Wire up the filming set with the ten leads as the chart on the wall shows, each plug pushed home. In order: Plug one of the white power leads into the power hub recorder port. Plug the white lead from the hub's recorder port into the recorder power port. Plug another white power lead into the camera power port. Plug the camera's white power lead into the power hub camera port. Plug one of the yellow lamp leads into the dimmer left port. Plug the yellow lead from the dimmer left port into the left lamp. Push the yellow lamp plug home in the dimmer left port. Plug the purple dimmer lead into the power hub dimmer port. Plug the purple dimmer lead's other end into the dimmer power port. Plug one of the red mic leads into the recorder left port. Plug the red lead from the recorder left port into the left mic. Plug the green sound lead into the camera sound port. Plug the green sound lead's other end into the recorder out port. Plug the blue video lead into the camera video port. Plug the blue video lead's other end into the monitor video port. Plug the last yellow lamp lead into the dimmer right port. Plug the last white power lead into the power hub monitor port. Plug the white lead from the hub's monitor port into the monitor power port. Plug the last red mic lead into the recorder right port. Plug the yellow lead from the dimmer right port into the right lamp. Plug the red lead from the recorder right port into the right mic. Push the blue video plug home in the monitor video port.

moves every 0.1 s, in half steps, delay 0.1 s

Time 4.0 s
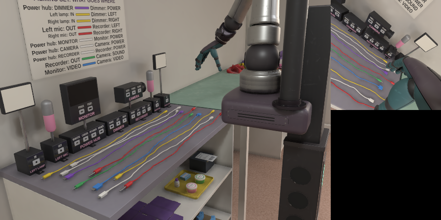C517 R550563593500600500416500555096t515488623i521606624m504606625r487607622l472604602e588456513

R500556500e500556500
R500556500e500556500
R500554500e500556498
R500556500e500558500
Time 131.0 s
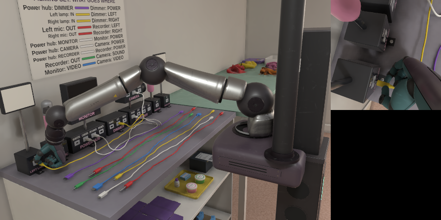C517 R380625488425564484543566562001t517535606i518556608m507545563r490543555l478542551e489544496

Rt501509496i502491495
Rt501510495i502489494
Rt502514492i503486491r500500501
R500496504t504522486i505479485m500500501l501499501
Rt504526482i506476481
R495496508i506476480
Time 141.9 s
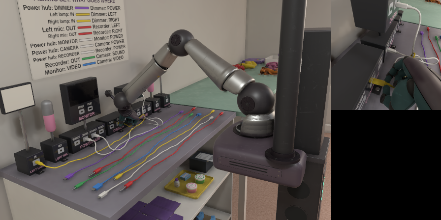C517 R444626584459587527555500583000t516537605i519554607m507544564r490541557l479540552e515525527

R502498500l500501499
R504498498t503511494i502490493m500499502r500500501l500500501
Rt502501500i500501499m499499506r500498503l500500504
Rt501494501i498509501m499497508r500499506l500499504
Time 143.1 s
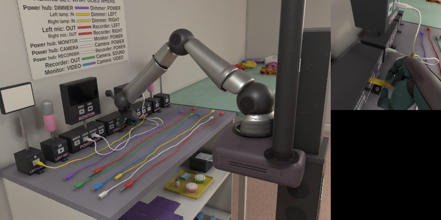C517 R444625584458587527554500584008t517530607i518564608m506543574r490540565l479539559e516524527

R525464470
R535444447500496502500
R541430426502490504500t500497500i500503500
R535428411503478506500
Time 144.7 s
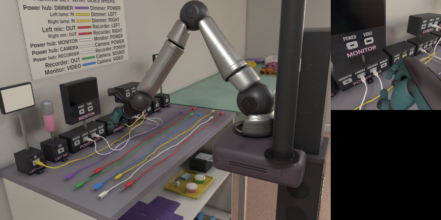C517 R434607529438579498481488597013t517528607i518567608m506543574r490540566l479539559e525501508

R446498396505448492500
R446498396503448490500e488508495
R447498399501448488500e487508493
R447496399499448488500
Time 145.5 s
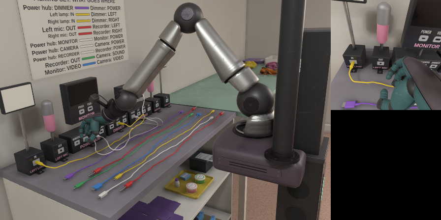C517 R417609497459585468431494572013t517528607i518567608m506543574r490540566l479539559e519504503

R456542415492452483500
R463568428491456485500
R471586445491464489500
R483590466495476493500
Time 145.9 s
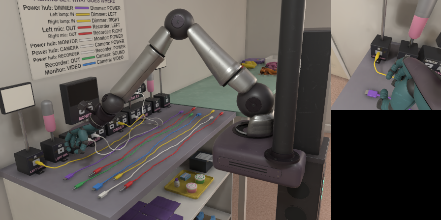C517 R411618484476587457416503554013t517528607i518567608m506543574r490540566l479539559e510510499

R494580483
R499552494
hold
hold
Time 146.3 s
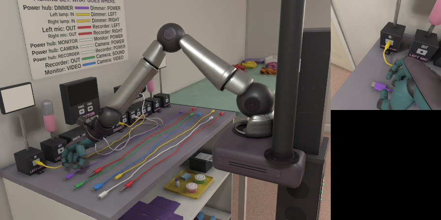C517 R410628482479587454413505549013t517528607i518567608m506543574r490540566l479539559e505519506

hold
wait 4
R504500500
hold
hold
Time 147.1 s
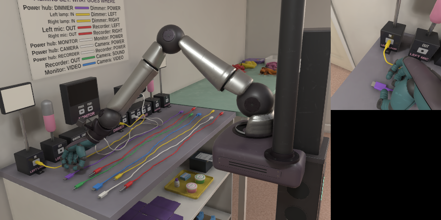C517 R410628482479586454413505549013t517528607i518567608m506543574r490540566l479539559e505520507

R504498502
hold
hold
hold
R500510498
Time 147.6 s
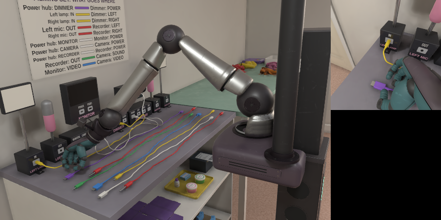C517 R410628482479586454413505549013t517528607i518567608m506543574r490540566l479539559e506520507

R500522498
R500530498
R502528500t500505500i500495500
R502522500
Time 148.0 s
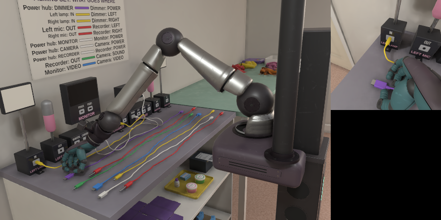C517 R410632481479586454413505549011t517528607i518566608m506543574r490540566l479539559e504523510

R502516502500500500500i500495500
Ri501494500
R502504500t500497500i500497500
Rt501502498i501496498m500500499
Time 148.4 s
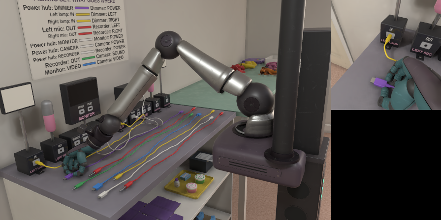C517 R409634482479586454413505549006t517531607i518560608m506543574r490540566l479539559e504525511

Rt501508495i502492495m500500497r500500497l501501498
Rt501513493i502489493
Rt501512494m500500497r500500497l501500497
R504498498t501513494i502486493m500500497r500500497l500500498
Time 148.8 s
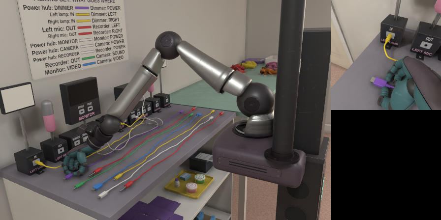C517 R409634482479587454413505549005t518532606i518560607m506544571r490540563l479540557e503525511

R504480500m500500497l500500498
R504456500m500500497r500500497l500500498
R507418507498510504500t500511494i503488494m500500497l500501498
R514390517495520508500t499507496i501492496m500500497r500501497l500501498
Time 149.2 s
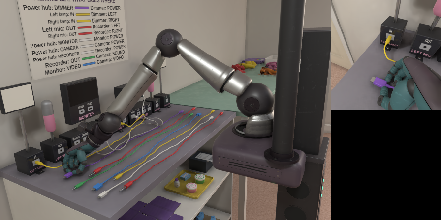C517 R410629482479586454413505550004t519532606i519560608m507544567r490540560l479540554e505521508

R530378539491532509500t499505497i501494497m500500497l500501498
R544384564489542511500m500500497r500501498l500501498e582418506
R560410588489548509500i501493496m500501498r500501498l500501498e586434528
R569438603489550507500t500506497i501492496e582452542
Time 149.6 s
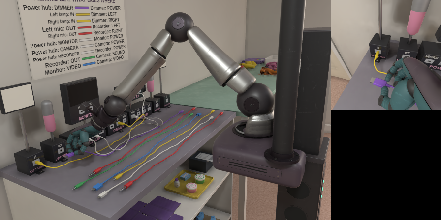C517 R414612490465583456425503566004t518533606i518560609m507544563r490541557l478541552e517507507

R572466607489552505500t500507497i501491495r499501499e569466539
R572484605492552503500t500509496i502490494r499502499e556474527
R569494601492554501500t500510495i502488493e543476510
R567498597494554499500t500509495i502490494e534478497
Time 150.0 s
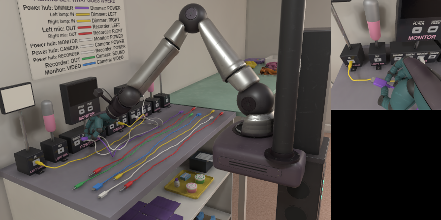C517 R425607506452580463445505584005t518533606i518560608m507545563r490543556l478542551e527503512

R562498590494554497500t501510495i503489494e525478486
R558498586496554496500t501511494i503487492e518480480
R555500582497554494500t501510495i502488493e510484479
R551502577497554492500t501511494i501487492e502488480
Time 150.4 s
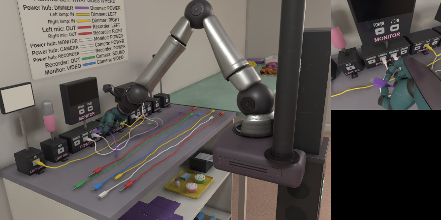C517 R433607520444580476472509596004t518533606i520560609m507545563r490543556l478542551e531499510

R545506577499554492500t501510495i501488493e495496487
R539508574499554492500t501511494
R531514573501554492500t501512494i499486491
R525518573501554490500t501510495i499488492
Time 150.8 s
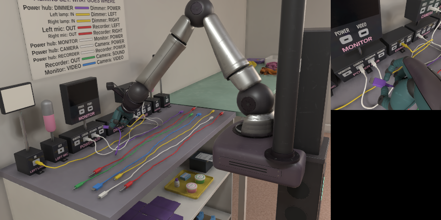C517 R440608533443582492501510599004t518533606i521560609m507545563r490543556l478542551e530499509

R513526570501554490500t501506497i499491495m500501499
R502530564503554490500t500505498i500493496
R491538557503554490500
R479544552503554490500t500505497
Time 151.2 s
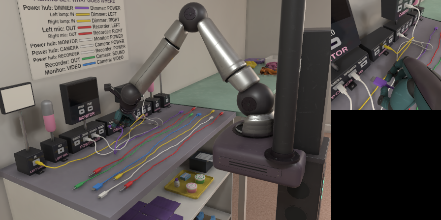C517 R441613544447585509530509595005t518532607i518560608m507546562r490543556l478542551e523505511

R465552551503550492500
R455556554503542494500
R451550552502530496500
R456540544502516498500
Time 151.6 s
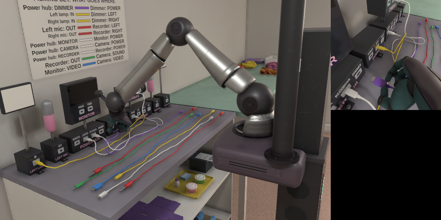C517 R435622553454586522552506585005t518532607i518560608m507546562r490543556l478542551e511517514

R469522529m500500501
hold
hold
hold
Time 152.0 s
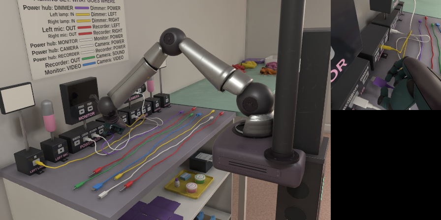C517 R431624556455586524555505584005t518532606i518560608m506546563r490543556l478542551e508523515

hold
R500500504504494500500
R497500506506486501500
R495500508510480499500
R495498508510480499500
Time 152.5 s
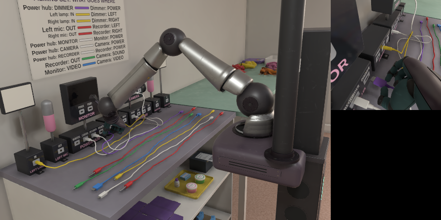C517 R430625557455586523551504586005t518532606i518560608m506546563r490543556l478542551e508522515

R493498507508484499500
R493498507
R491498507
R493498507
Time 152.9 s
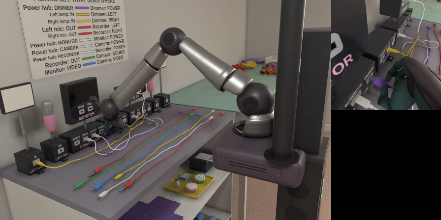C517 R429625558453585523544500590005t518532606i518560608m506546563r490543556l478542551e507522515

hold
hold
Rt500506497i502492496
Rt500508496i502490495
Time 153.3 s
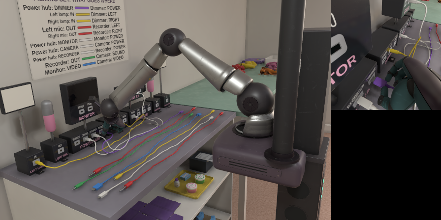C517 R428625559453585523544500590005t518533606i518560608m506546563r490543556l478542551e507523515

Rt500509495i502489494
Rt500511495i502488493
Rt501513493i503486491
R498498502
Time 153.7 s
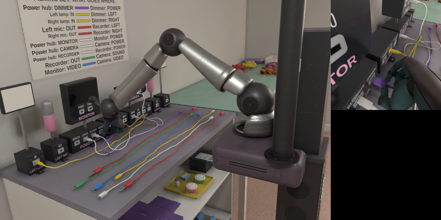C517 R428625559453585523544500590005t518533606i518560608m506546563r490543556l478542551e507523515

R496498504
R493498505
R491498505
hold
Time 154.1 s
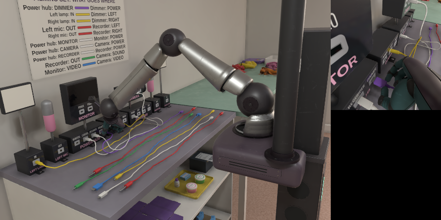C517 R428625559453585523544500590005t518533606i518560608m506546563r490543556l478542551e507523515

hold
R496498504
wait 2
Rt503519489i505480487m500499500r500500501
R494496503t504524484i506476482
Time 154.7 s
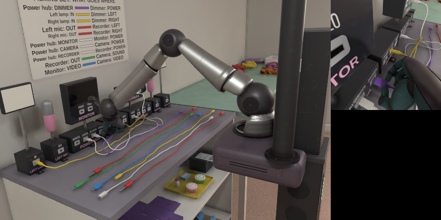C517 R428625559453585523544500590005t517533606i518560608m506545563r490543556l478542551e507524515

R489496505t504525484
R487496507t504526483i506474481r500500499
R485496509
R483496508
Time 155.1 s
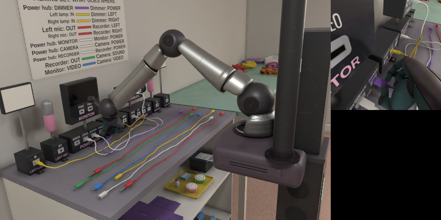C517 R427625560453585523544499590004t517533607i518560608m506545563r490543556l478542551e506524515

R485496509
R483496510
hold
hold
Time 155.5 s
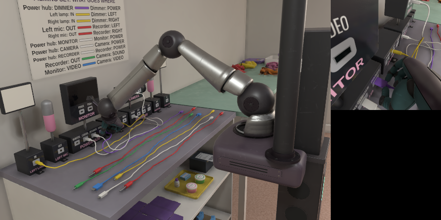C517 R426624560454586523544500590004t515533606i518561609m506545563r490543556l478542551e506525515

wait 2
R495498506
R502498502t505520488i505479487
R502498500t501507496i501492496
R502498500t500499500i500501500
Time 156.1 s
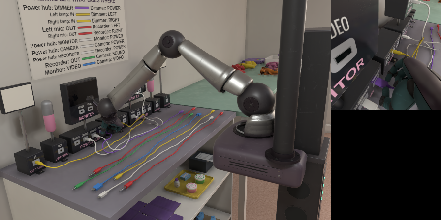C517 R426624560453585523544500590004t515533607i518560609m506545563r490543556l478542551e506524515

Rt500497500i500503500
Rt499494500i499505500
Rt501494500i499506499m500499505r500498504l500499504
Rt502497500i500503499m500498507r500499503l500499503
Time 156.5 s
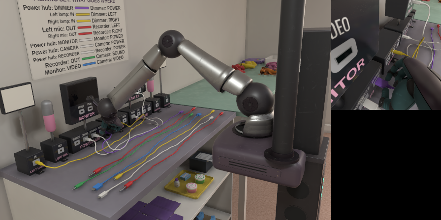C517 R426624560453585523544500590011t515529606i517564609m507545563r490543556l478542551e506524515

Rt502500500m500499507r500498507l501498506
Rm500500506r500500504l500500503
R504496498m500501504r500500504l500500503
R508490499r500500502l500500502
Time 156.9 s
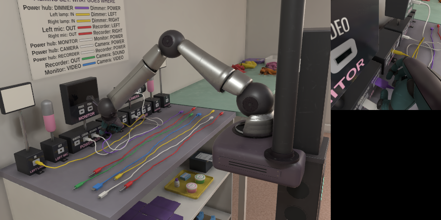C517 R426624560453585523544500590012t517527606i518566608m507543572r490541563l478540557e506524515

R521476494m500500501r500500502
R535460491m500500501
R559436490502500498500r500499501l501500501
R579418489506496497500r500499501
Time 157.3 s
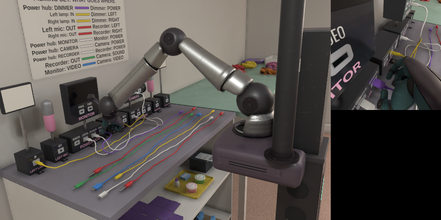C517 R429621559453585523544500590012t517528606i518566608m506543574r490541565l478540558e510519514

R595408497517492490500
R602408504528486483500r500500501l500499501
R607414518537482475500
R610422531539480472500
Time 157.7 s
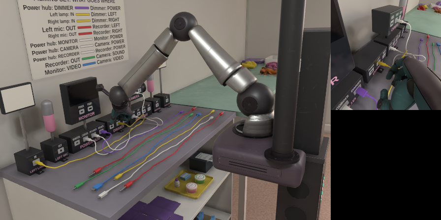C517 R443607558457585529539489591012t517528606i518566608m506544574r490540566l479539560e521505509

R614430547539480470500
R615438559537482467500
R616446573536482463500
R615454581532482461500
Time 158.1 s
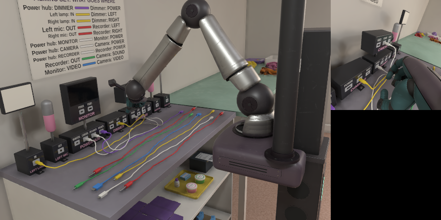C517 R460596566467584542525465590012t517528606i518566608m506544574r490540566l478539560e530497504

R612462593528482458500
R609468601524482458500
R604474610520480456500
R599482616516480453500
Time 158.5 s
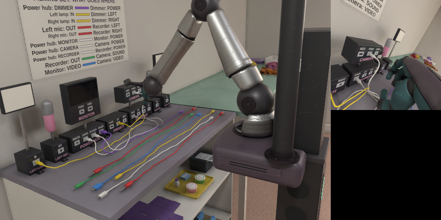C517 R478590580481583552506448585012t517528606i518566608m506544574r490540566l478539560e538493504

R591488619511478453500
R587496621507478452500
R579502620500476454500
R575510620496474453500
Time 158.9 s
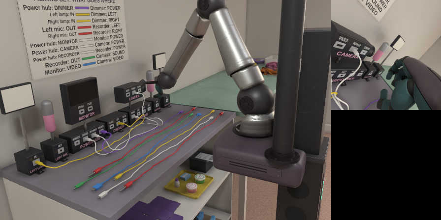C517 R492589599496583555483445582012t517528606i518566608m506544574r490540566l478539560e541493508

R567518617492472455500
R564524613490472455500
R556532608488472457500
R550538603486470458500
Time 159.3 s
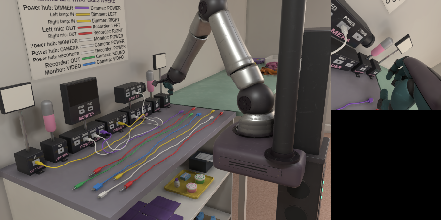C517 R503592617509585552458456579012t517528606i518566608m506544574r490540566l478539560e543497516

R545546599486468460500
R543550595484468462500
R538558588481466464500
R534562582481466464500
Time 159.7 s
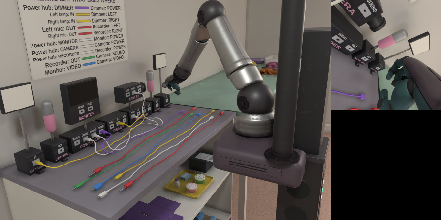C517 R511599632519586547438474574012t517528606i518566608m506544574r490540566l478539560e544504528

R531570573481464466500
R528578565481466468500
R525592555483468472500
R518602544484472476500
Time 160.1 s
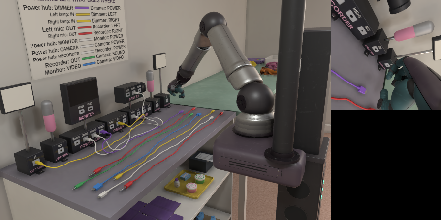C517 R516611644527587542422495562012t517528606i518566608m506544574r490540566l478539560e548515541

R511600527
R507584515495490491500
R504554504
R502528500
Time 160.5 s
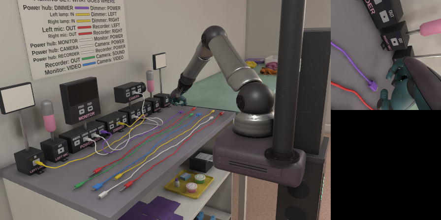C517 R518626648531587539416505554012t517528606i518566608m506544574r490540566l478539560e550526548

hold
hold
hold
hold
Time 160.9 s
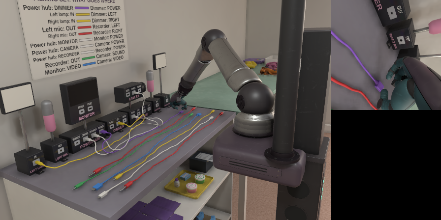C517 R518628649531586540416505554012t517528606i518566608m506544574r490540566l478539560e550527549

hold
hold
R498496496
hold
R498496496
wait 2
R502510496
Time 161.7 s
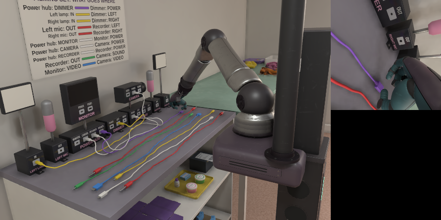C517 R518628648531586540416505554012t517528606i518566608m506544574r490540566l478539560e550526549

R503522494500502500500
R505530494
R502530496t500505500i500495500
R502524498
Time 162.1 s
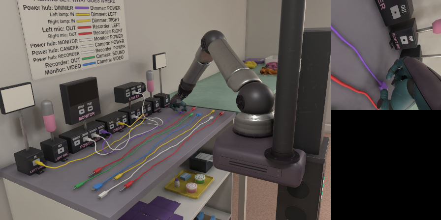C517 R518632648531587539416505555011t517528606i518565608m506544574r490540566l478539560e549528550

R500516498t501504500i501495500
R500508498i501495500
Rt500497500i500497500
Rt500502498i500496498m500500499r500500499l501501499
Rt501508495i501492495m500500497r500500497l501500497
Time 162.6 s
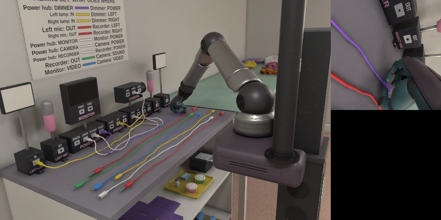C517 R518633648531586540416505555007t517530606i518560608m507544574r490540566l478539560e549530551

Rt502513494i502489494l501500497
Rm500500497r500500497l501500497
R502500498t502513494i503486493m500500497r500500497l501500497
R502482498m500500497
